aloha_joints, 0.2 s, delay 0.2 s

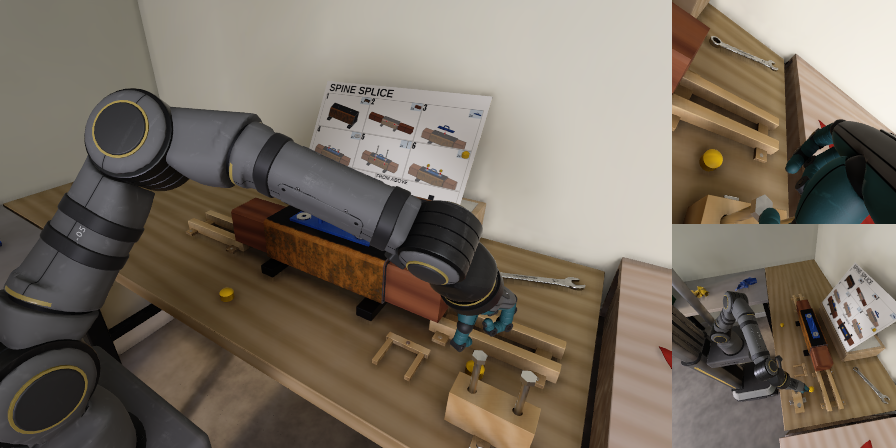R joints -2 38 -69 97 -108 -50 115, 426 -354 969, 0 0 -100, 88 -48 0, 22, tips 13 15 91, 14 63 91, 5 36 62. Torso joints 510. Base. Camera 19 -413 1348, 72 50 -48, 57 -82 -2
[-0.028, 0.661, -1.196, 1.694, -1.878, -0.873, 2.010, 0.27, 0.013, 0.015, 0.091, 0.014, 0.063, 0.091, 0.005, 0.036, 0.062, 0.510, 0.000, 0.000, 0.000]

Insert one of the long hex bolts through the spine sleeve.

[-0.006, 0.677, -1.183, 1.700, -1.856, -0.855, 1.999, 0.28, 0.013, 0.015, 0.091, 0.014, 0.063, 0.091, 0.005, 0.037, 0.062, 0.510, 0.000, 0.000, 0.000]
